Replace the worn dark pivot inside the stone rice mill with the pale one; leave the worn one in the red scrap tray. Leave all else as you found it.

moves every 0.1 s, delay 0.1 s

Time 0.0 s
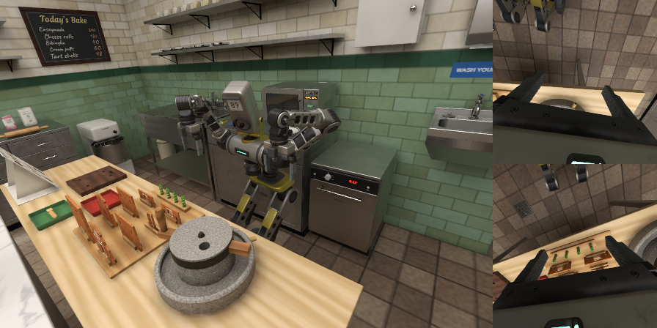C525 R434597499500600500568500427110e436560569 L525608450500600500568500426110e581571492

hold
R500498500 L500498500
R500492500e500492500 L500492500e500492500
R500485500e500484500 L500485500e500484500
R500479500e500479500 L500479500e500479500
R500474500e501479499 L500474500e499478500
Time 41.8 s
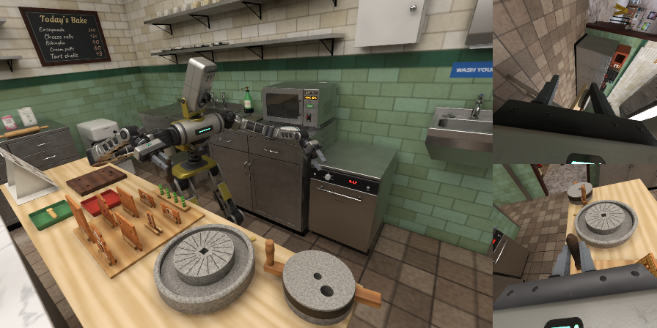C525 R418593453571554455447501415018e322596503 L587636521532547418517412456058e533623627

R442504501506516509500
R442505504508517510500
R442507506511517511500
R443508509513516511500e494501515
R443509513515516512500e495498513
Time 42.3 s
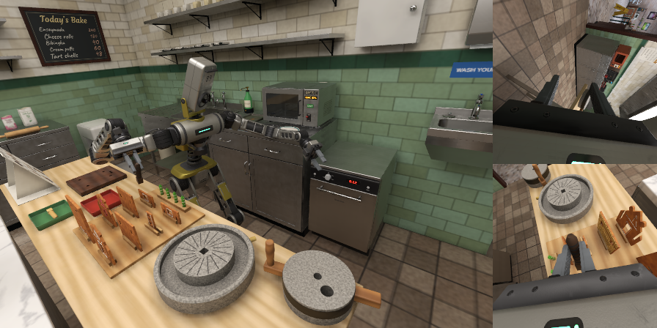C525 R387596455545572446423501437018e315599518 L587636521532547418517412456058e533623627

R443510516517516513500e495493513
R443511519520516512500e492483521
R443512521522516511500e491470530 Le500500500
R445512522522516510500e493461537
R447512522522516509500e498458534
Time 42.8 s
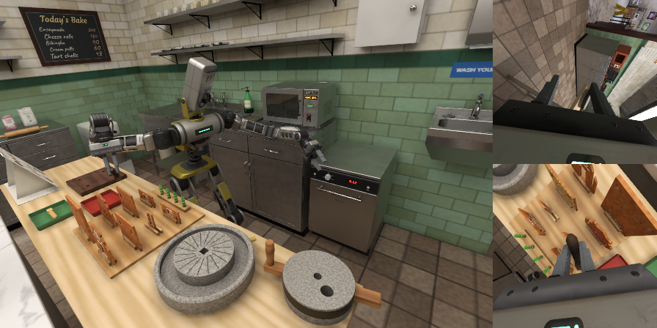C525 R356602466514593467407501463018e311593529 L587636521532547418517412456058e533623627

R449514522521515507500e501470525
R451518521520514506500
R454523520520513504500e503482513
R457526519519513503500e504480511
R460530518517513502500
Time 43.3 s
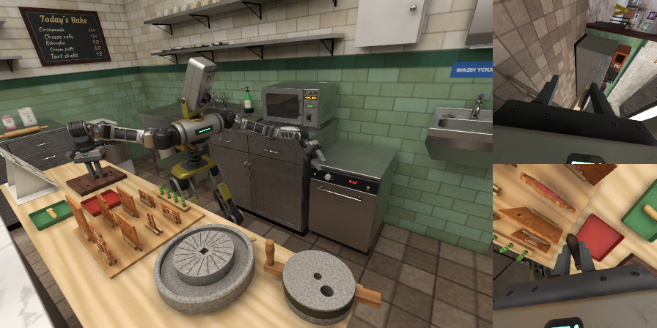C525 R329612478501600504400501490018e312578543 L587636521532547418517412456058e533623627

R463534517517512502500e503490500
R466537515516510501500e503490494
R471538513513509500500
R479538509509507500500
R487536506506504500500
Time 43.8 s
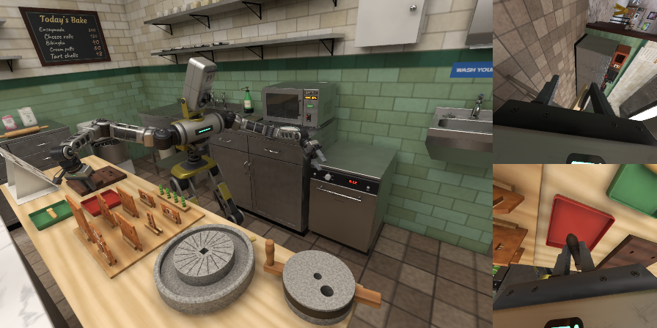C525 R311631487504595532401500511018e313573542 L587636521532547418517412456058e533623627

R494527503
R499517500
R500508500
hold
hold
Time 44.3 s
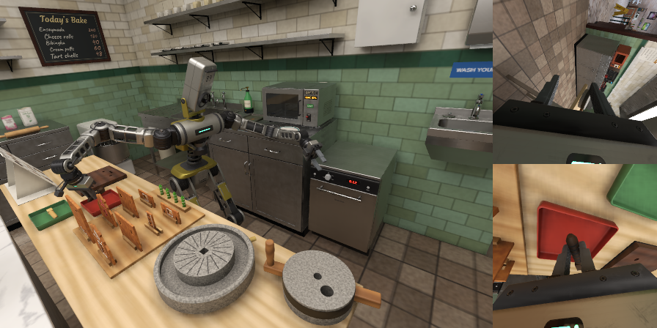C525 R309642488505593536401500513018e312576539 L587636521532547418517412456058e533623627

hold
hold
hold
R501499499
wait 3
R502508505500501500500
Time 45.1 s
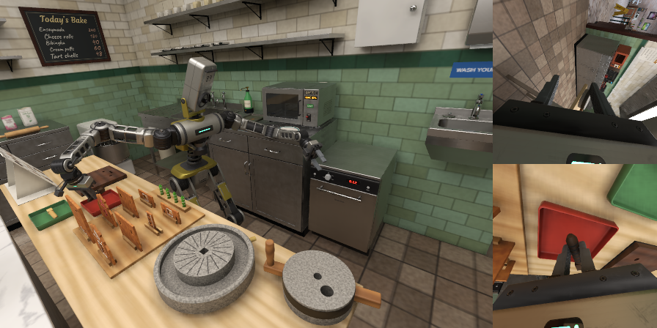C525 R309642488505593535401500513018e312576539 L587636521532547418517412456058e533623627

R505516509
R504520508
R502520504e498509501
R501517501
R501513500
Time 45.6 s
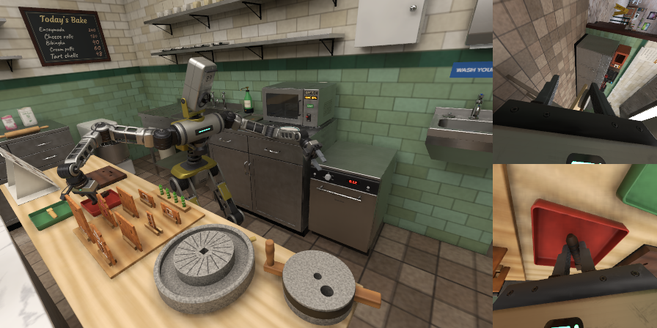C525 R311650491505593535401500514018e312578541 L587636521532547418517412456058e533623627

R500509500
R500506500
R500503500
hold
hold
